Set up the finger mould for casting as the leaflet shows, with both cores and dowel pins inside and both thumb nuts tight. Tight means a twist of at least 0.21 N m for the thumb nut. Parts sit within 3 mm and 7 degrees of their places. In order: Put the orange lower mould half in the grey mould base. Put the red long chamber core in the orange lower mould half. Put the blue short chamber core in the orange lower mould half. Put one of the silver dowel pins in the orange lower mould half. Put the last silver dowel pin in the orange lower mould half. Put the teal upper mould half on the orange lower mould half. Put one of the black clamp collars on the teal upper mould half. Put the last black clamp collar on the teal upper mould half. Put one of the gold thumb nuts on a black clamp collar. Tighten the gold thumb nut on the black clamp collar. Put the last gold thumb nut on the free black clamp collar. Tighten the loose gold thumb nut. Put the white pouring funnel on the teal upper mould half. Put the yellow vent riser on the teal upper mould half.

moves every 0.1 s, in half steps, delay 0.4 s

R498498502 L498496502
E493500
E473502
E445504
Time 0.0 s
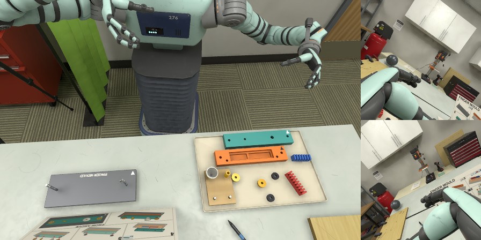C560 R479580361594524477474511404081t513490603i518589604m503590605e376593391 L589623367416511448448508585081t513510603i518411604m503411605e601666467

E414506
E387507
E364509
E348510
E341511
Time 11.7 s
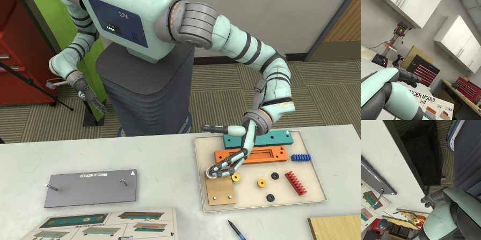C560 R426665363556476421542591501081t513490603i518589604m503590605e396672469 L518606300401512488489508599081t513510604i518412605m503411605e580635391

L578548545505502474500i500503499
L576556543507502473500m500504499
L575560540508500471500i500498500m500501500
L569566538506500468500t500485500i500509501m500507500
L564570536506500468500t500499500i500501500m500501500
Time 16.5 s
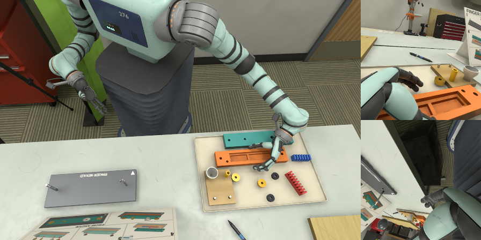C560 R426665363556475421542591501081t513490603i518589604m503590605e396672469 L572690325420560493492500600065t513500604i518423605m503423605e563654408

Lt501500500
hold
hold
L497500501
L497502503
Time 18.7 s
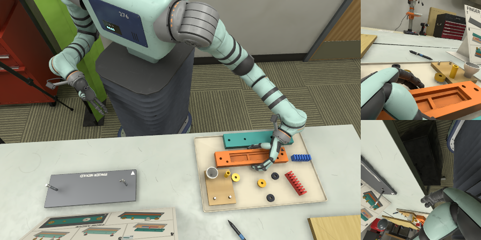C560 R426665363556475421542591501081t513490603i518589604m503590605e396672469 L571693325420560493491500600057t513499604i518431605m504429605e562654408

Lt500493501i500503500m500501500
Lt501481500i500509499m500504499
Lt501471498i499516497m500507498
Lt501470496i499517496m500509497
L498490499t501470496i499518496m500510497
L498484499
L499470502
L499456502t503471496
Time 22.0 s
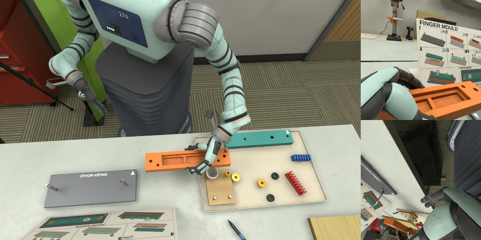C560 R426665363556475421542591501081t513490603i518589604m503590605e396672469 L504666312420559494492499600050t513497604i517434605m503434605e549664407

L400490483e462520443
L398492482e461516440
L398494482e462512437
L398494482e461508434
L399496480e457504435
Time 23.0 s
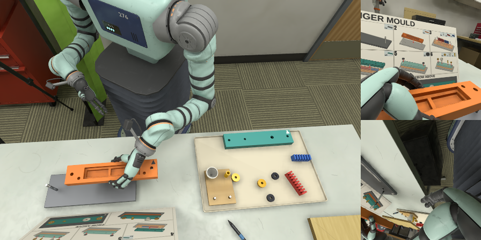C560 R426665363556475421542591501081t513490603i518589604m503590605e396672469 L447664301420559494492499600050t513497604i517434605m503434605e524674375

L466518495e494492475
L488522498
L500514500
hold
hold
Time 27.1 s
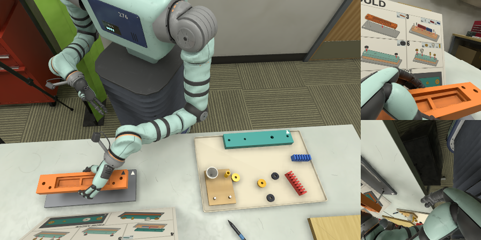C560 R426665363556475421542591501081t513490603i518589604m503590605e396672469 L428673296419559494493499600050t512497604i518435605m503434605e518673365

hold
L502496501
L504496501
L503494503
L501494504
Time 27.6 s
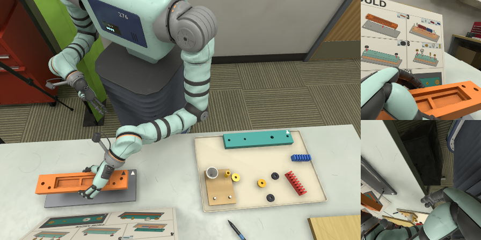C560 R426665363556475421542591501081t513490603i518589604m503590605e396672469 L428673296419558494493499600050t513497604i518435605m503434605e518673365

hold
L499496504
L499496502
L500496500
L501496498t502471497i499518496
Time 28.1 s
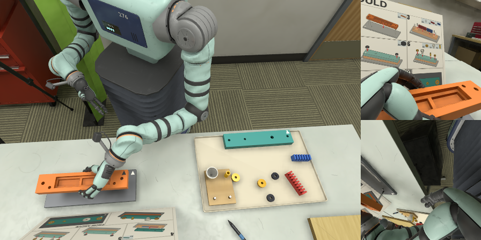C560 R426665363556475421542591501081t513490603i518589604m503590605e396672469 L428673296419558494493499600050t513497604i518435605m503434605e518673365

hold
L502496501
L503496503
hold
hold
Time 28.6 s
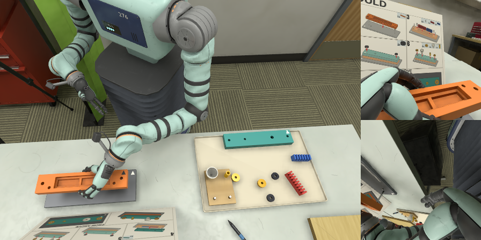C560 R426665363556475421542591501081t513490603i518589604m503590605e396672469 L428673296419558494493499600050t513497604i518435605m503434605e518673365

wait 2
L501494503501498498500
hold
L499496502499500497500
L501496503
hold
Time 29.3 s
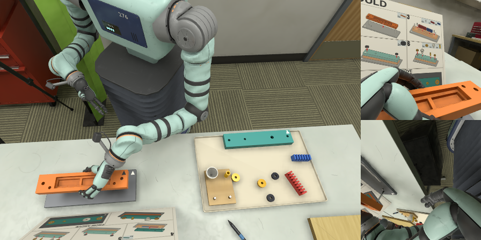C560 R426665363556475421542591501081t513490603i518589604m503590605e396672469 L428673296419558494492499600050t513497605i517435605m503434605e518673365

L501494503
L499496504
L497496501
hold
L503494499
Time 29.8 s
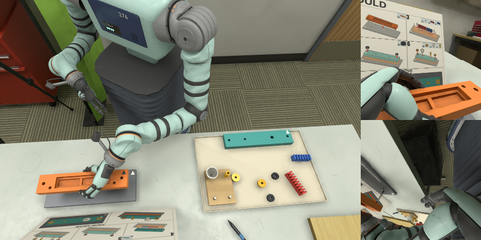C560 R426665363556475421542591501081t513490603i518589604m503590605e396672469 L428673296420559494492500600050t513497605i517435605m503434605e518673365

hold
L504496501
hold
L503496503
L503496505
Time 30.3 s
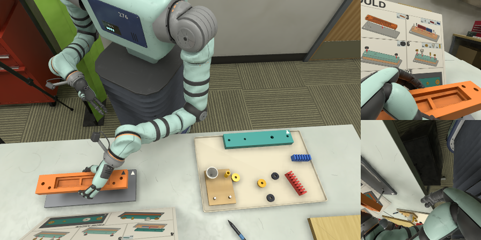C560 R426665363556475421542591501081t513490603i518589604m503590605e396672469 L428673296420559494492500600050t512497605i517435605m503434605e517673365

L501496504t502471496
L499494502
L500494500
hold
hold
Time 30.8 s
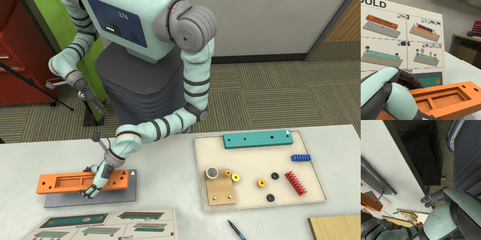C560 R426665363556475421542591501081t513490603i518589604m503590605e396672469 L428673297420559494492500600050t512497605i517435605m503434605e518673365

hold
L501502503
L501508503
L501508503
L502504501
L499502502
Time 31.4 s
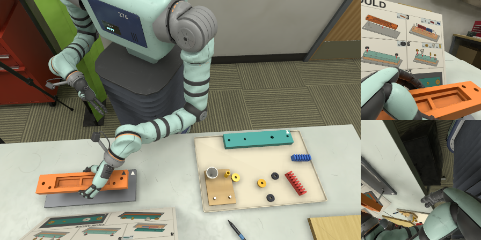C560 R426665363556475421542591501081t513490603i518589604m503590605e396672469 L428674296420559494492500600050t512497604i517435605m503434605e518673365

L499500502
hold
L502498501
L504498501
hold
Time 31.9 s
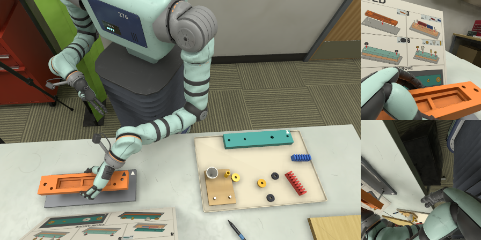C560 R426665363556475421542591501081t513490603i518589604m503590605e396672469 L428676296420559494492500600050t512497604i517435605m503434605e518673366

L503496503
hold
L501496504
L499496504
L497496501
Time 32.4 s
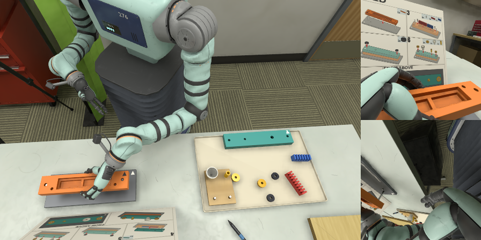C560 R426665363556475421542591501081t513490603i518589604m503590605e396672469 L428677296420559494492500600050t512497604i517435605m503434605e518673366

L498498499
L503498499
hold
hold
L504496501
L503498503
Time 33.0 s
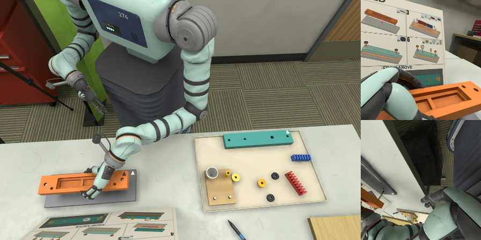C560 R426665363556475421542591501081t513490603i518589604m503590605e396672469 L428677296420559494492500600050t512497604i517435605m503434605e518673366

L501498503
L499498502
hold
hold
L501496503
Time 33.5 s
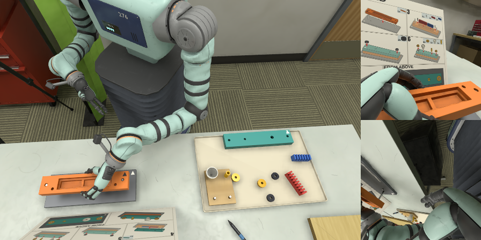C560 R426665363556475421542591501081t513490603i518589604m503590605e396672469 L428677296420559494492500600050t512497604i517435605m503434605e518673366

hold
hold
L501500503
L501506503
L502512501e505498497
L502516501e505498497
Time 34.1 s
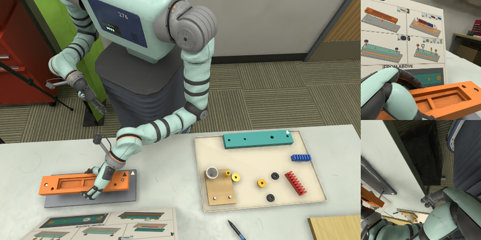C560 R426665363556475421542591501081t513490603i518589604m503590605e396672469 L428678296420559494492500600050t512497604i517435605m503434605e518673366

L501518503e502500501
L501520503e501502503
L501518503e501500503
L501518503e499500502
L502516501e499500502
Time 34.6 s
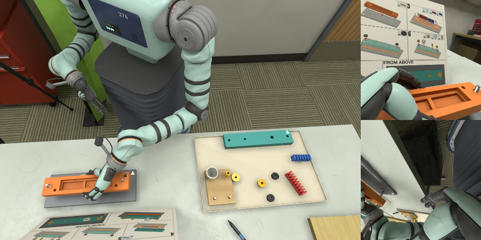C560 R426665363556475421542591501081t513490603i518589604m503590605e396672469 L428682296420559494492500600050t512497604i517435605m503434605e519673367

L502514501e499500502
L501510503
L501508503
L499504502
L499500502
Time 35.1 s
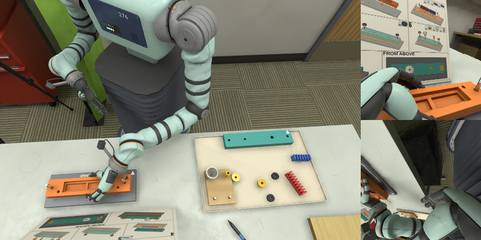C560 R426665363556475421542591501081t513490603i518589604m503590605e396672469 L428688296420559494492500600050t512497604i517435605m503434605e519674368

L501498503
Lt504471496
hold
hold
L502498501t501485500i500509499m500505499
Lt499500500i499500500m500501500
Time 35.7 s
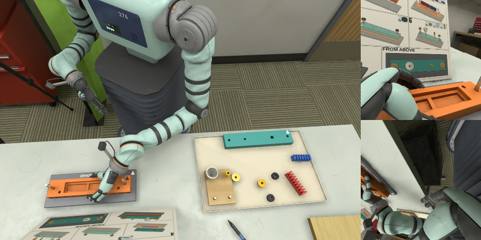C560 R426665363556475421542591501081t513490603i518589604m503590605e396671469 L428690296420559494492500600050t513497604i518434605m503434605e519674369

Lt500501500i500499500m500499500
Lt500501500i500498500m500498500
Lt500501500i500498500m500498500
Lt500502500i500497500m500497500
Lt500507500i500488500m500488500
Lt500506500
L499496502t500502500
Lt500497500
Lt500496500
Lt500497500
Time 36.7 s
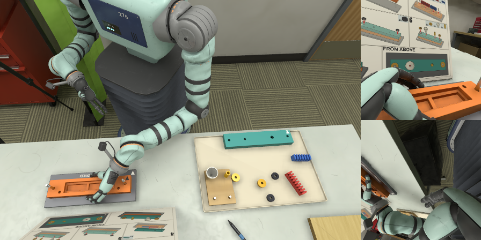C560 R426665363556475421542591501081t513490603i518589604m503590605e396671469 L428690296420559494492500600070t513505604i518423606m503423606e519674368

L502490501
L502476501
L501456503
L501438503
L518434502501494496500e501498492
L549446504503486492500
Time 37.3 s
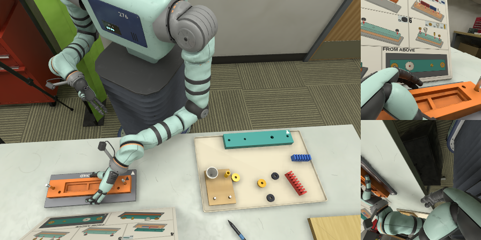C560 R426665363556475421542591501081t513490603i518589604m503590605e396671469 L428689296420559494492500600069t513502604i518420605m503420606e519674368

L578462505501480490500t500494500i500505500m500505500
L599478508501478490500t500489500i500511500m500511500
L607488507501476490500t500488500i500512500m500511500
L607490507502474488500t500489500i500511500m500512500e536500542
L606492506505472487500t500499500i500501500m500501500e531498538
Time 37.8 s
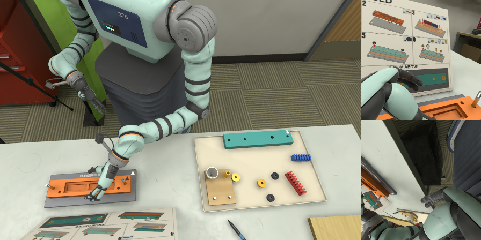C560 R425665363556475421542591501081t513490603i518589604m503590605e396671469 L436675297423562489485499599069t513501605i518420605m503420606e521674370

L606494506507470485500t500490499i500506499m500504499e523498539
L606494506507468485500t500498500i500504500m500504500e514500539
L604494506507466485500t500496500m500505500e506502534
L599496506509466486500t500495500i500504500m500503500e497502528
L593496506509466486500t501484497i500510498m500505499e506498515
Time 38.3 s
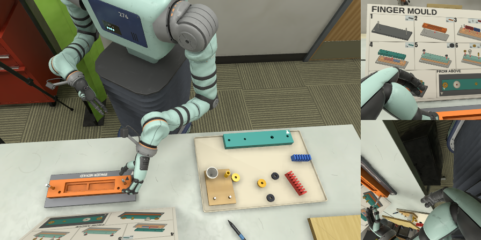C560 R426665363556475421542591501081t513490603i518589604m503590605e396671469 L465672298434571473462499592044t513489605i518433605m503433606e531674382

L589496505510466484500t500498500i500502500m500502500e512496502
L587496504511466487500t500504500i500497500m501500500e498500499
L587496504513466487500i500494501m500498500e495502496
L583496505513464487500e500500487
L581496504514464490500e490502486
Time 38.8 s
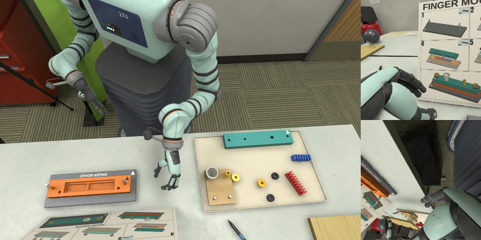C560 R426665363556475421542591501081t513490603i518589604m503590605e396672469 L493672298454580462435499576023t513477604i518443604m503439605e533673388

L582496502514466490500e465508486
L582496502514466490500e458510481
L583498503516466491500e467506474
L583498503515466492500e475502468
L583498503515464494500e481500462
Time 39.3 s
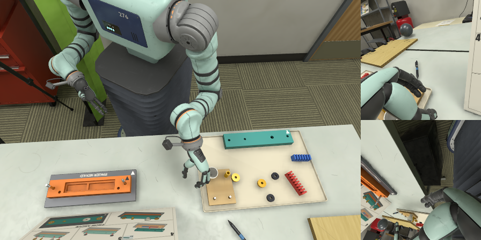C560 R426665363556475421542591501081t513490603i518589604m503590605e396672469 L517671299475589461414499552034t513484604i518438605m503438605e530674385

L588498502516464495500e487498458
L592498504516466495500e495494454
L594500502516466495500e503492453
L599500502516466497500e515488450
L604500504515466499500e527482450
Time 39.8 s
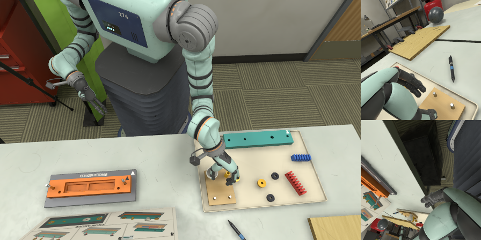C560 R426665363556475421542591501081t513490603i518589604m503590605e396672469 L540672299492595469402499522034t513484604i518438605m503438605e524675376

L608500505515468499500e537478453
L609502503515470501500e546474459
L609502503515472501500e556468464
L606504504513474500500e563466471
L604506506508476501500e563464477
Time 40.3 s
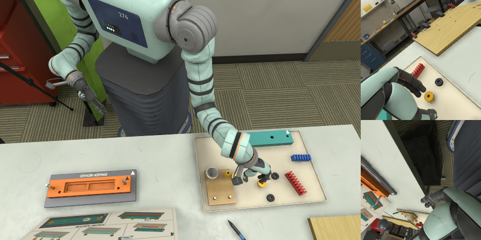C560 R426665363556475421542591501081t513490603i518589604m503590605e396672469 L568672300501599483400499491034t513484604i518438605m503438605e529671363

L594506504508480501500e559464482
L578508505506484500500e553464486
L556512504504486501500e539472492
L533514503504490501500
L516512501503494499500
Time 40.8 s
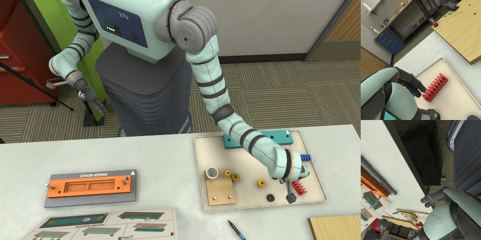C560 R426665363556476421542591501081t513490603i518589604m503590605e396672469 L597675301501600496406499467034t513484604i518438605m503438605e545661354

L506502502
hold
hold
hold
L499498502
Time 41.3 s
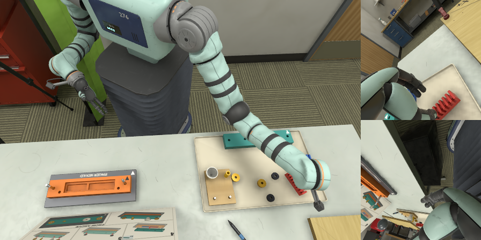C560 R426665363556476421542591501081t513490603i518589604m503590605e396672469 L608678301500600501410500457034t513484604i518438605m503438605e550657353

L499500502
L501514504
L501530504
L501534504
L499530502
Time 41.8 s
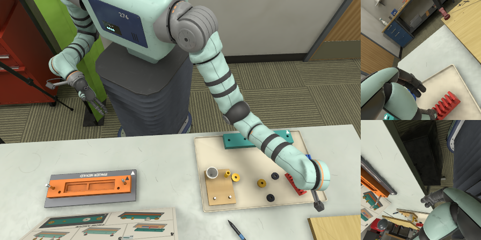C560 R426665363556476421542591501081t513490603i518589604m503590605e396672469 L608679301500600500409500458034t513484604i518438605m503438605e550657353

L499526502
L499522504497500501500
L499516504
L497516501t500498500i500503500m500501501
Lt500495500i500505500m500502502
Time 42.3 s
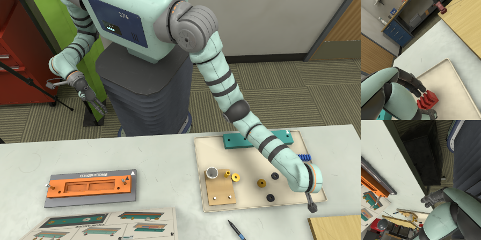C560 R426665363556476421542591501081t513490603i518589604m503590605e396672469 L608688301500600501409501457034t513484604i518438605m503438605e551658356

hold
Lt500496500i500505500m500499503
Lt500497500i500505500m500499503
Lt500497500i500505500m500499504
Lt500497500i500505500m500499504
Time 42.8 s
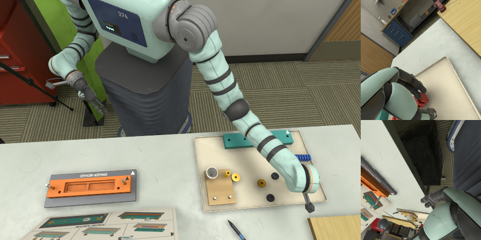C560 R425665363556475421542591501081t513490603i518589604m503590605e396672469 L608689301501600500409501457025t513480604i518442605m504445602e551658356

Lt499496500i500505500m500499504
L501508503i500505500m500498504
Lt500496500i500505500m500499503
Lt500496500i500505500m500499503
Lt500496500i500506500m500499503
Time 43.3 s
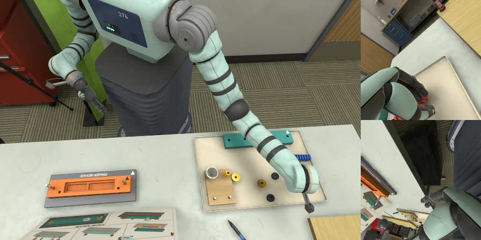C560 R425665363556475421542591501081t513490603i518589604m503590605e396672469 L608689301501600500410501457014t513476604i518449605m504452602e551658356

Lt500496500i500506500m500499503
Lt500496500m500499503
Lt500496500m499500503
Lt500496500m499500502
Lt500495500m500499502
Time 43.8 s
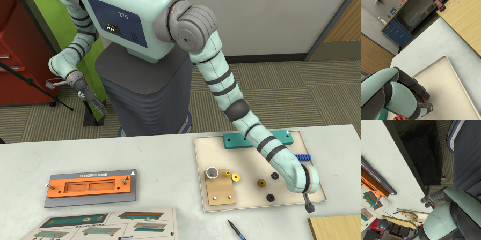C560 R426665363556475421542591501081t513490603i518589604m503590605e396672469 L608690301500600500410500457002t513471604i518456606m504457602e551658356

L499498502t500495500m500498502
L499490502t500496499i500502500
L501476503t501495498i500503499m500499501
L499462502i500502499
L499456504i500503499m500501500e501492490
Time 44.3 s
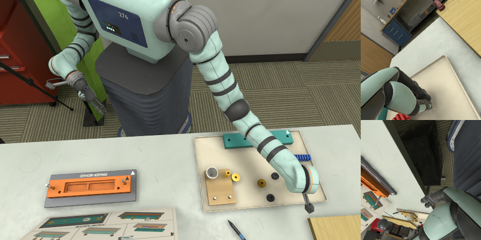C560 R426665363556475421542591501081t513490603i518589604m503590605e396672469 L608690301500600500410500457000t513467605i518459605m504460604e551658356

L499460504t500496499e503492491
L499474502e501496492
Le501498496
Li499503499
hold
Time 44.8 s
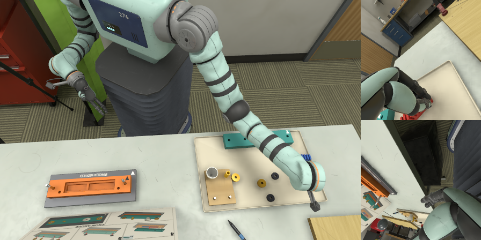C560 R426665363556475421542591501081t513490603i518589604m503590605e396671469 L608682301500600499409500458000t513466604i518458606m504459605e551657355

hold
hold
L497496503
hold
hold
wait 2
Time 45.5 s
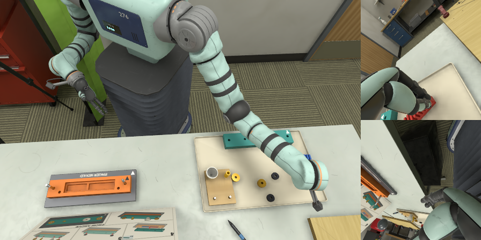C560 R426665363556475421542591501081t513490603i518589604m503590605e396671469 L608681301500600500409500457000t512466605i518458605m504459605e551657354

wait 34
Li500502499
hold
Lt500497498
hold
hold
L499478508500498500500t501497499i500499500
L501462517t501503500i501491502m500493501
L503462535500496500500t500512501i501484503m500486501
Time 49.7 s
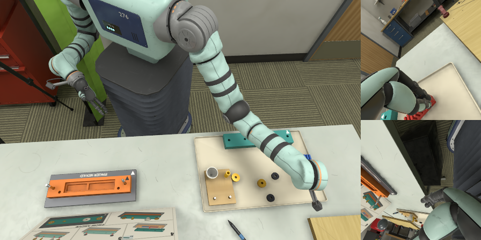C560 R426665363556476421542591501081t513490603i518589604m503590605e396671469 L608681301500600500409500457000t512467604i518460605m504459605e550657354

L506470551500494500500t500517500i501480501m500482500
L507488553503494499500i500481499
L505508546i500488498m500490500
L505520529500498500500
L502522513t501500500i499498500m500497500e506506519
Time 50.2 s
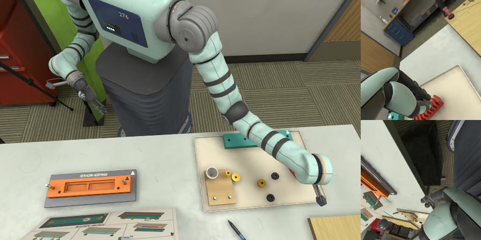C560 R426665363556476421542591501081t513490603i518589604m503590605e396671469 L608675307500600499411499455009t512473605i518453607m504451606e549659355

Le507502511
L499500502
hold
hold
L499514502
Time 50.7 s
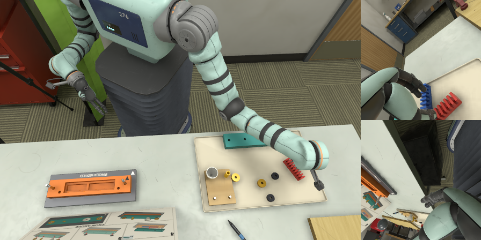C560 R426665363556476421542591501081t513490603i518589604m503590605e396672469 L610678315500600500412500453034t512484604i518437606m504438605e549662361

L498532499
L497534501
L499530502500500500500
L499526502
L499522504
